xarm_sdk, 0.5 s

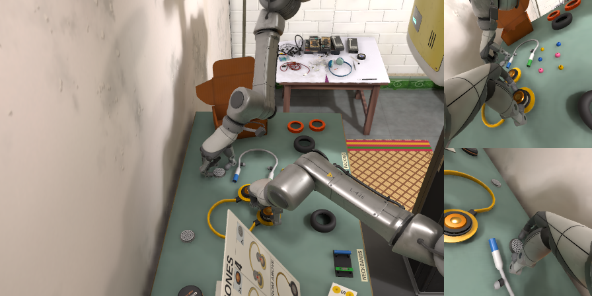R 623 19 3, 0 0 -100, 87 50 0, 23, tips 15 23 122, 17 77 123, 7 47 80, -11 44 71. L 486 192 24, 0 0 -100, -50 87 0, 21, tips 15 -25 122, 18 -75 123, 7 -48 68, -11 -46 60. Camera 528 898 887, 7 -74 -67, -100 -3 -6
right.set_servo_cartesian([622.7, 19.4, 3.3, 179.9, 0.2, 119.8])
right.set_gripper_position(184)
right.move_thumb(15.2, 23.4, 122.1)
right.move_index(17.1, 77.2, 122.9)
right.move_middle(6.6, 47.0, 80.3)
right.move_ring(-11.0, 43.6, 71.5)
left.set_servo_cartesian([485.8, 192.3, 23.7, 179.9, -0.1, -150.0])
left.set_gripper_position(171)
left.move_thumb(15.4, -24.6, 121.8)
left.move_index(17.6, -75.2, 123.4)
left.move_middle(6.7, -48.2, 68.2)
left.move_ring(-10.9, -45.8, 60.3)

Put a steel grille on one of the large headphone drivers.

right.set_servo_cartesian([622.0, 19.3, 0.9, 180.0, 0.2, 118.6])
right.set_gripper_position(122)
right.move_thumb(15.9, 28.7, 122.2)
right.move_index(16.6, 75.6, 123.2)
right.move_middle(5.9, 46.8, 80.3)
right.move_ring(-11.0, 43.6, 71.8)
left.set_servo_cartesian([485.9, 192.0, 22.1, 179.9, -0.2, -151.5])
left.set_gripper_position(188)
left.move_thumb(15.3, -22.6, 122.1)
left.move_index(17.6, -77.1, 123.9)
left.move_middle(6.7, -47.4, 68.7)
left.move_ring(-10.9, -44.8, 60.3)
